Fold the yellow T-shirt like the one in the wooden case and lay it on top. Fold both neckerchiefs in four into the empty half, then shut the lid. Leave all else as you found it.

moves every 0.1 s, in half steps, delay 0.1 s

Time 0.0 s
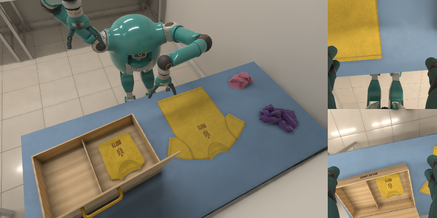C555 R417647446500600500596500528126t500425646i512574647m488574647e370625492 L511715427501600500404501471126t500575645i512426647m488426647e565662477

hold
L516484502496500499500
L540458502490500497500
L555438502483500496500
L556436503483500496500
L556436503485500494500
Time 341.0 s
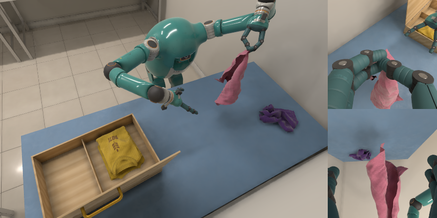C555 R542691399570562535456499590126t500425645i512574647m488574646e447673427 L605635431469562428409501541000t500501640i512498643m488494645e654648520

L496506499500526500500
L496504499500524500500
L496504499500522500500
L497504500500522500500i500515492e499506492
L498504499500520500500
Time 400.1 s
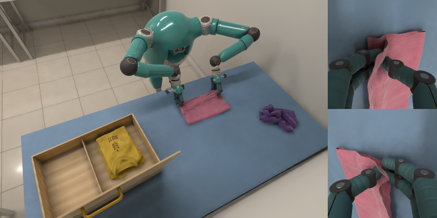C555 R543753438526582449471556577002t500491644i512510646m488510646e464676440 L609755464521583448531444423002t500510644i512490646m488490646e656678530

R501496498t500492501i500506501m500506501 Lt500508502i500494501
R501496498t500496500i500504500m500505500 L501496498t500504500i500496500m500496500
R501496498t500497500i500504500m500504500e506488502 L501496498t500503500i500496500m500496501
R500496497e503488502 L500496497i500497500
Rt500497500i500504500m500503500e497496500 L500496500t500503500i500497500m500497500
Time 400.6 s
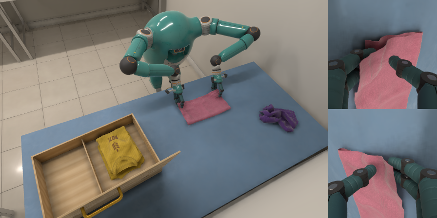C555 R543752437526582449471556577019t500481646i512517646m488518647e465675441 L610754464521583448531444423020t500519646i512482647m488482647e657678531

R495496504 L498496506
R489496512t500497500i500503500m500503500 L498496513t500502500i500497500m500497500
R487496515 L497496518
R487496515t500497500i500503500m500503500 L496496519t500503500i500497500m500497500
R488496513i500502500 L496498519
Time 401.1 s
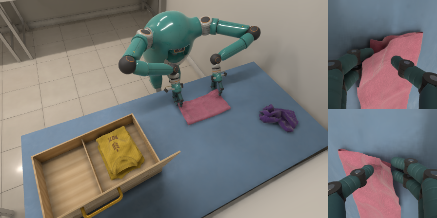C555 R541751440526582449471556577027t500478646i512521646m488521647e463674441 L609753467521583448531444423026t500522646i512479647m488479647e657677532

R488496513t500497500i500503500m500503500 L497496518t500503500i500497500m500497500e501492506
R487486515 L496486519e501484508
R487478515t500496500i500504500m500504500 L496476519t500503500i500497500m500497500
R490480510 L497480515t500503500i500497500m500497500
R494488505 L499488509
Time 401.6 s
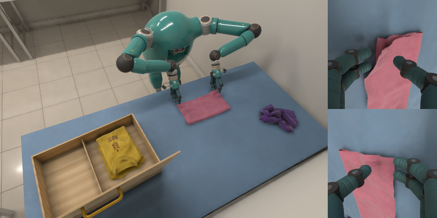C555 R537747443526582449471557577035t500473646i512526647m488526647e460672442 L608749472521583448531444423034t500526646i512475647m488475647e658674535

R497490505 L499492504
R506494512501498498500e523458506 L499492504
R513498517501496498500e551406514 L498490506
R501492508e563376535 L500490507
R483482490502504504500t500498500i500502500m500502500e546380550 L502490504502500501500t500502500i500498500m500498500
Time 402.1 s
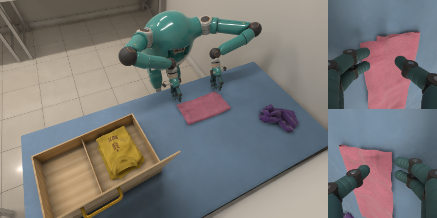C555 R538746446527582450470557577037t500472646i512527647m488526647e468655446 L608746474521583448531444423036t500527646i512474647m488474647e658673536

R483474483507506507500e507424539 L504480498508498503500
R496468482511502508500t500496500i500504500m500504500e475470521 L507468490514498505500t500504500i500496500m500496500
R503468482514498508500e463494510 L508466489515500506500
R504466483514498508500t500496500i500505500m500505500e465500507 L510466490514500508500t500504500i500496500m500495500
R505466486514498508500t500497500i500503500e472504505 L510466490514498508500t500503500i500497500
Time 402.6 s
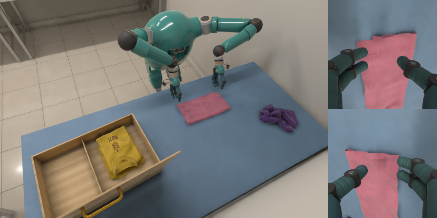C555 R537738442521588458468547582046t500468646i512531647m488531647e463645452 L610739472518589457534454418045t500532646i512469647m488469647e658667539

R505468486516498509500t500495500i500504500m500505500e479508502 L510466490515498506500t500504500i500496500m500496500
R504470483516498509500i500503500m500503500e484512498 L510466490515498506500t500504500i500496500m500497500
R504468483513498509500t500495500i500505500m500504500e488510496 L510466490515498506500t500505500i500495500m500496500
R503468485513498509500t500497500m500503500 L510466490515498506500m500496500
R505468486514498508500t500496500i500505500m500505500 L510468490514500508500t500504500i500495500m500495500
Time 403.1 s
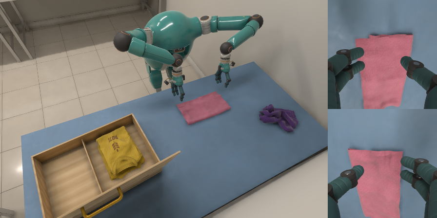C555 R538729438514595471463532587057t500462646i512536647m488536647e459647452 L613730470513595471538468413056t500538646i512464647m488464647e656662539

R506468485514498508500 L511468488514500508500t500503500
R504468483514498508500t500496500i500505500m500505500 L511468488515498506500t500505500i500495500m500495500
R503468485514500508500i500503500 L510466490515498506500
R503468485513500509500t500495500i500504500m500504500 L509466491515498506500t500505500i500495500m500495500
R506468485513498509500i500503500m500503500 L510468490515498506500
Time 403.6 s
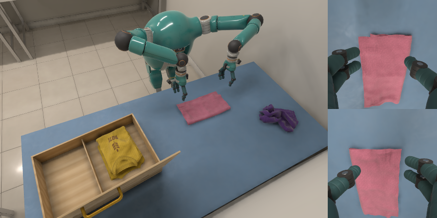C555 R539720435507599485460517590068t500457646i512542647m488542647e462646452 L615721467507599485541483410068t500543646i512458647m488458647e654660537

R505472486513498507500 L509472491513500507500
L503484495507500505500
R500496497502500501500 L501494498
hold
hold
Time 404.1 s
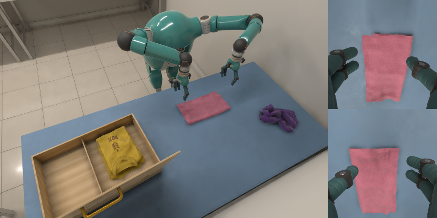C555 R539716433504599491458510590072t500455646i512544647m488544647e464645452 L616717466504600491542490410072t500545646i512456647m488456647e653659535

hold
hold
L501502498
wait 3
B501501499
B504505495
B509512487
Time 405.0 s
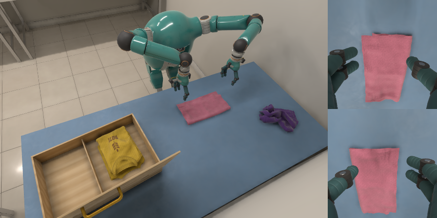C555 R539716433505599491459510591072t500455646i512544647m488544647e464645452 L616717465504599491541490409072t500545646i512456647m488456647e654659534

B515520479
L506502499 B520526473
B523529469
B525531466
B525531466
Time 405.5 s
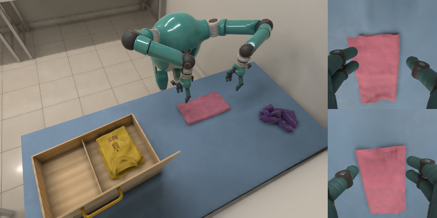C555 R543716427504599490468510594072t500455646i512544647m488544647e470645454 L623717452503600490532490406072t500545646i512456647m488456647e667659516

B523528469
B519524474
B514519480
B509512487
hold
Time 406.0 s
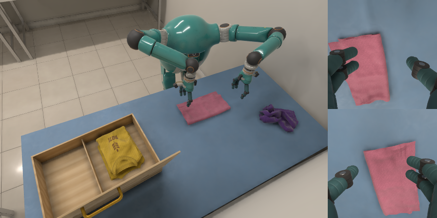C555 R546716422502599490477510597072t500455646i512544647m488544647e475645456 L628718439502600490523490403072t500545646i512456647m488456647e677659499

hold
hold
hold
hold
hold
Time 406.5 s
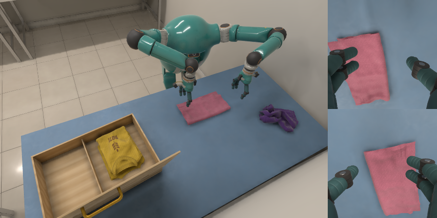C555 R545716422503599490477510597072t500455646i512544647m488544647e475645456 L627717439502600490523490403072t500545646i512456647m488456647e677659500

hold
hold
R502502504500504500500 L498502499500504500500
R505502506500508500500 L495504497500508500500
R507504510503510500500 L492504494503510500500i500501500
R508504513503512500500t500501500 L491504496503512500500i500500499
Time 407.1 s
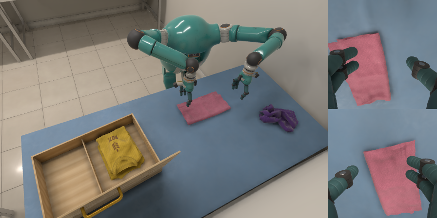C555 R546716423502599490481510598072t500455646i512544647m488544647e476645456 L627718439502600490519490402072t500545646i512456647m488456647e676660498

R510506514503514500500 L489506495503514500500t500496500i500503500m500503500
R511506515503518500500i500499500m500499500 L487506493503518500500t500500499i500500499m500500499
R514508518503520500500 L486508492503520500500t500496500i500503500m500503500
R515508520503522500500 L484508491503522500500t500500499i500501500m500501500
R515508523503524500500t500501500 L483508490503524500500i500500501m500500501
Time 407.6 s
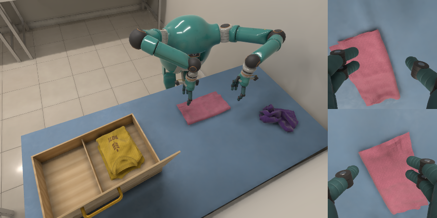C555 R549718428501600493497507600071t500455646i512543647m488543647e479644455 L623720437501600493503493400068t500543646i512458646m488458646e674661495

R517508524503526500500 L481508489503526500500t500501500m500499500
R519510526503528500500t500504500i500497500m500497500 L479510488503528500500m500500499
R519510526504528501500t500501500i500499500m500500499 L479512488503528500500t500499501m500500499
R519510528506528499500t500504500i500497500m500497500e522490501 L479512488504530498500t500499500i500501499m500501500
R521512530506530499500t500501500i500499500m500499500e523488502 L478512487506530499500i500500499
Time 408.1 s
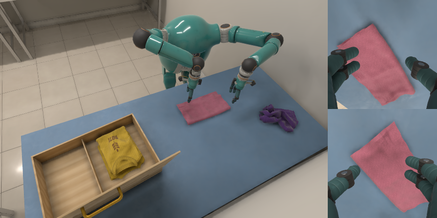C555 R554721435500600496522504598067t500458646i512542647m488542646e485642454 L618722434500600496478496403068t500543646i512457647m488458646e669664489

R521512530504532498500t500500499 L478510487504530501500t500496499i500503499m500504500
R522512528504532498500t500501500i500499500m500499500 L478512487503532500500t500499500i500501500m500501500
R525516523503532500500t500499500 L472518487503532500500t500496500i500504500m500503500
R529522518501532498500t500501500 L467524488503532500500t500499500i500501500m500501500
R531526515500532497500i500499500m500499500 L464526489502532501500i500501500e473512476
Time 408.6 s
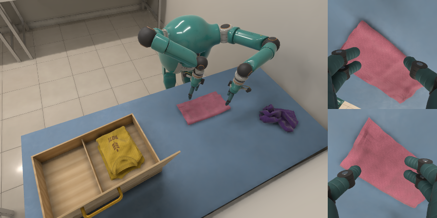C555 R560725442500600500550500587065t500459645i512540647m488540647e492640454 L611726430500600501450500413062t500540645i512460646m488460646e663667482

R531528512500530497500 L464526489502530501500t500499500e473510479
R531526512500530497500t500504500i500497500m500497500 L465528490502530501500t500500501i500501500m500501500e472510477
R531526512500530497500t500502500 L465528490502530501500i500500501m500500501e475516477
R529522511498528499500t500505500i500496500m500496500 L468524490502528501500t500496500i500503500m500503500
R527522510498526499500t500501500i500499500m500499500 L469524492502526501500t500498500m500502500
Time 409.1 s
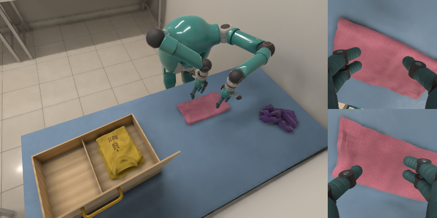C555 R569732446502600499573499569060t500461645i512538647m488538647e502641453 L601734428499600503427502431061t500539646i512461647m488461647e655671476

R527518510500524497500 L471520492500524500500t500495499i500504499m500504499
R525520510500522497500i500499500m500499500 L473520493500522500500t500499500i500501500m500501500
R521518508500520497500e532494503 L476518493502520501500t500501500
R520516507498518499500t500501500e529494504 L477516494502518501500
R517514507498516499500t500501500e525498503 L480516493502516501500t500501500i500501500m500501500
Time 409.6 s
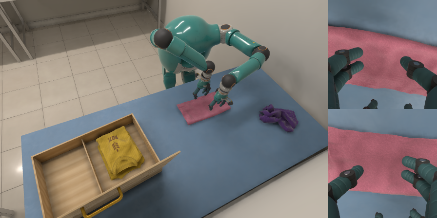C555 R575737448503600498586498552057t500463645i512536647m488536647e511640453 L594739426500600505414502448056t500537646i512463646m488463646e649674472

R513516507501514498500 L483516496502514501500i500501500m500501500
R512508504500512497500 L486508495500512500500
R509506504500508500500 L490506497500508500500
R505504503500504500500 L496504499500504500500
hold
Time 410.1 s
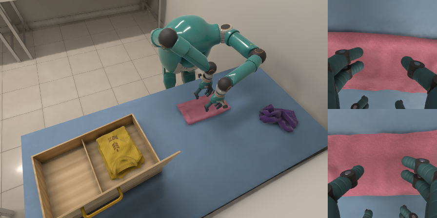C555 R579740450503600497591498542056t500463645i512536647m488536647e515640454 L590742425500600506409502458056t500537646i512464646m488464646e646676471

hold
hold
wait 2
L499500502
hold
hold
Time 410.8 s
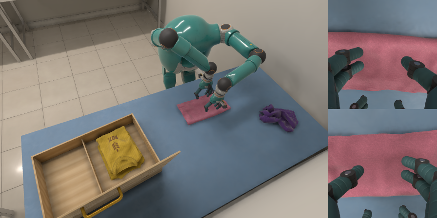C555 R579740450504600497591498542056t500463645i512536647m488536647e514640454 L590742425500600506409502458056t500537646i512464646m488464646e646676471

hold
R500516500 L500514500
R501532498 L501532498
R503540500 L503540500
R503538500 L503538500
R502538501 L500538500
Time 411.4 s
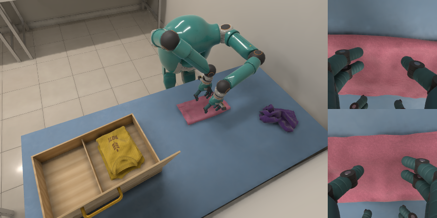C555 R579747450504600498591498542056t500463645i512536647m488536647e518644452 L590748425500600506409502458056t500537646i512464646m488464646e646680470

R500536500 L500538500
R500526500 L500526500
R500514500 L500514500
R500510500 L502510501
R500510500 L500510500
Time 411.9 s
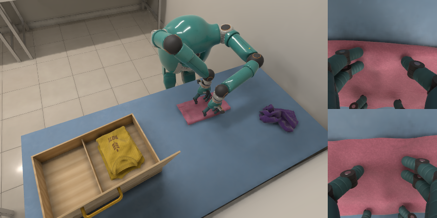C555 R579754450504600497591498542056t500463645i512536647m488536647e520647451 L590755425500600506409502458056t500537646i512464646m488464646e646683470

R500510500 L500510500
R500508500 L500510500
hold
R500502500
Rt500499500
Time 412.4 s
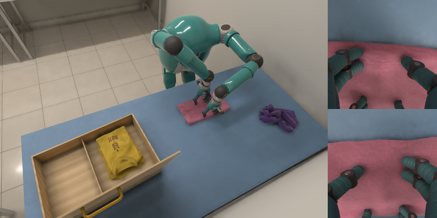C555 R579756450504600497591498542056t500463645i512536646m488536647e521648450 L591758425500600506409502458056t500537646i512464646m488464646e646684470

hold
hold
R500506500 L500502500
R500508500 L500504500
Li500500501
R498508499
hold
Rt500500501
hold
hold
R498506499
Ri500501501 Li500499500
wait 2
Rt500504500i500497500m500497500 Lt500496500i500503500m500503500
Rt500511498i500492499m500492499 Lt500489498i500509499m500508499
Rt500517496i500487498m500487498 Lt500482496i500515498m500514498
Rt500516496i500487498m500488498 Lt500483496i500514498m500513498
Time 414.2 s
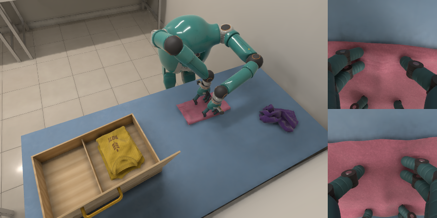C555 R579756449504600497591498542046t500469645i512532646m488531646e521648450 L591758425500600506409502458045t500530645i512468646m488469646e646685470

Rt500510498i500490499m500491499 Lt500490498i500510499m500510499
Rt500503501 Lt500497500
Rt500499502i500498501m500499501 Lt500500501m500502500
Rt500495502i500503501m500503501 Lt500505502i500497501m500497501
Rt500490502i500507502m500507501 Lt500510503i500492502m500492502
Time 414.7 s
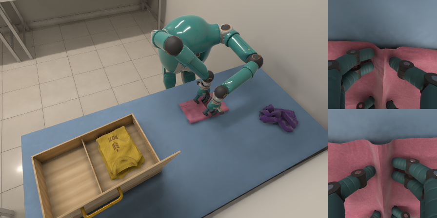C555 R579756449504600497591498542023t500481643i512521645m488521645e521648450 L591758425500600506409502458021t500519643i512480645m488480645e646685470

Rt500489502i500508502m500507501 Lt500511503i500491502m500491502
Rt500490502i500508502 Li500491502
Rt500492502i500507502 Lt500505500i500493501
Rt500493501i500506501 Lt500504500i500494501
Rt500494501i500506501
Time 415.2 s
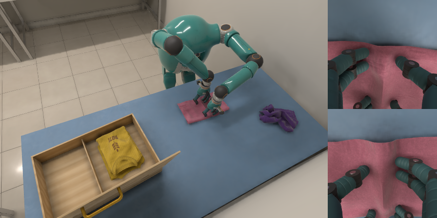C555 R579756449504600497591498542040t500471645i512528646m488528646e521648450 L591758425500600505409502458041t500530645i512472646m488471647e646685470

Rt500502500i500499500m500498500 Lt500497499i500501500m500503499
Rt500511498i500492499m500493499 Lt500489498i500507499m500508498
Rt500519495i500486497m500487497 Lt500481495i500514497m500514496
Rt500522493i500483496m500484496 Lt500480494i500516496m500515496
Rt500513497i500489498m500490498 Lt500488497i500511498m500510498
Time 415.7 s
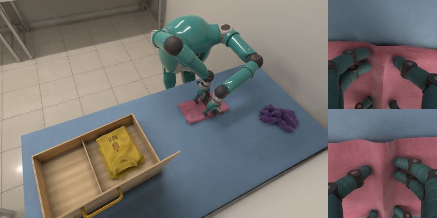C555 R579756449504600497591498542021t500482642i512520644m488520645e521648450 L591758425500600506409502458020t500518642i512480644m488481644e646685470

Rt500503500i500495500m500496500 Lt500498501i500504501m500504501
Rt500497503 Lm500500502
Rt500494503i500503502m500502501 Lt500505503i500497502m500497502
Rt500490504i500508503m500507502 Lt500510503i500493502m500493502
Rt500487503i500511502m500510502 Lt500513503i500490502m500490502
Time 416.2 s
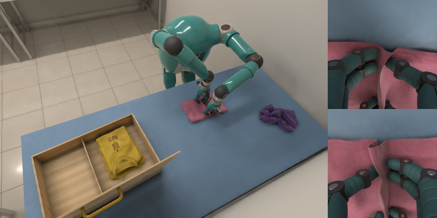C555 R579756449504600497591498542011t500486642i512513644m488515645e521648450 L591758425500600506409502458011t500514643i512485645m488485645e646685470

Rt500488503i500512503 Li500490502
R500504500t500489502i500510502 Li500491502
Rt500491502i500508502 Lt500503501i500492502
Ri500507501
Rt500497501i500503501 Li500497501
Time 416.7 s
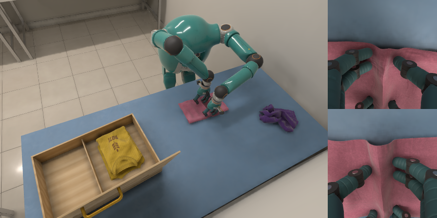C555 R579756450504600497591498542033t500474645i512524646m488524646e521648450 L591758425500600505409502458032t500525645i512476646m488476647e646684470

Rt500507498i500495499m500495499 Lt500494498i500504499m500504499
Rt500516495i500487497m500488497 Lt500488497i500509498m500509498
Rt500524491i500481494m500482494 Lt500485495i500512497m500512497
Rt500518493
R500502500t500507499i500493499m500493499 L498502499t500496499i500505499m500504499
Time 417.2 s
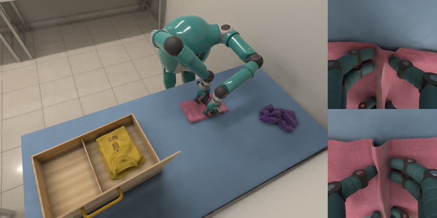C555 R579757449504600497591498542003t500492639i512511642m488511643e521648450 L591758425500600506409502458011t500513642i512485644m488485644e646685470

Rt500498503i500499502m500499502 Lt500502502i500501501m500500501
Rt500497503i500500502m500500502 Li500499501m500499501
Rt500493504i500504502m500503502 Lt500505503i500497502m500497502
Rt500489504i500509503m500508502 Lt500507502i500494502m500494501
Rt500489504i500510503m500509502 Lt500507502i500493502m500494501
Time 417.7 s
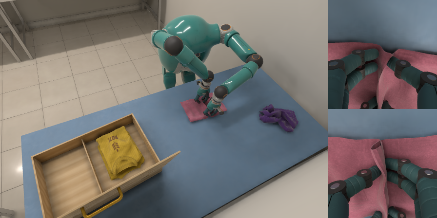C555 R579756450504600497591498542008t500487643i512512644m488513645e521648450 L590758425500600506409502458014t500516644i512486645m488484646e646685470

Rt500490503i500510503m500508502 Lt500506502i500493502
Rt500491502i500509502m500506501 Lt500505502i500494502m500498501
Rt500492502i500508502 Lt500504501i500494502
Rt500493502i500507502 Lt500504501
Rt500501500i500499500m500497499 Lt500497499i500500501m500502499
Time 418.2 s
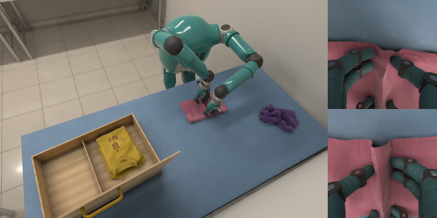C555 R579756450504600497591498542025t500479645i512520646m488522647e521648450 L590758425500600505409502458024t500522646i512481646m488480647e646685470

Rt500510497i500492498m500490497 Lt500490497i500506499m500506498
Rt500518493i500486495m500484495 Lt500484495i500510497m500511497
Rt500520491i500484494m500484494 Lt500485494i500512496m500511496
Rt500512495i500490497m500490497 Lt500492497i500507498m500507498
Rt500503500i500497500m500496499 Lt500498500i500502500m500502500
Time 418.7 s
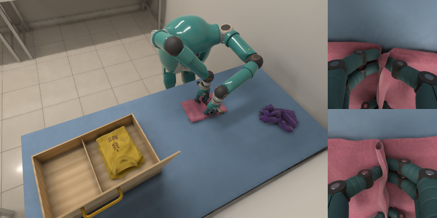C555 R579757449504600497591498542000t500492640i512509643m488510643e521648450 L590758425500600506409502458003t500509641i512489644m488488644e646685470

Rt500502501i500498501m500497500 Lt500500501i500501501m500501501
R500502500t500501501m500498500 Lt500501502i500500501
Rt500505499i500495499m500494499 L500504500t500496499i500504499m500504499
R500504500t500504499 Lm500505499
R500506500t500510496i500492497m500490496 Lt500490496i500508497m500509497
Rm500490496 L501506498t500490495i500509497
Rt500517491i500486494m500484493 Lt500482491i500514494m500515494
R498508499t500519490i500484493m500482492 Lt500480489i500517493m500518492
Rt500520488i500483492m500481491 Lt500478488i500518492m500519492
